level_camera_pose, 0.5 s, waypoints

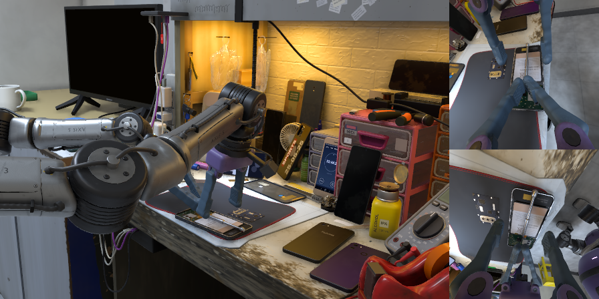R -3 337 853, -17 97 16, -72 -1 -70, 72. L -49 348 889, 68 61 -40, -50 0 -86, 0. Camera 386, 0 26 97, 100 -2 0
R499584463483597516428499430072 L488587472568561460450500414000

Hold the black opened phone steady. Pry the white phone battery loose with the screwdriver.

R499585463482597516433500426072 L488587472568562460450500413000
